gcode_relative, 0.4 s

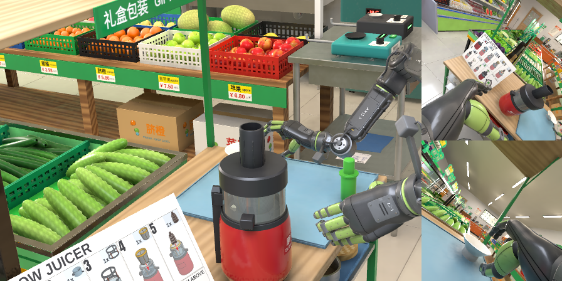R 472 -557 80, 72 -37 -59, 53 -25 81, 62, tips 15 8 124, 24 85 125, 6 85 126, -10 41 66, -22 39 59. L 333 284 347, 15 -88 -45, -89 -32 32, 96, tips 15 12 123, 21 -106 124, 4 -106 125, -13 -107 122, -28 -104 102. Base. Camera 453 1290 905, 10 -91 -40, -99 -8 -6

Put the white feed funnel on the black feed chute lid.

T1 G91 G1 X8.4 Y1.2 Z-6.2 A0.0 B0.0 C0.0 S54.3
T1 M100 (thumb) 0.0 5.5 0.1
T1 M100 (index) -0.4 -6.0 -0.1
T1 M100 (middle) 0.0 -5.4 0.2
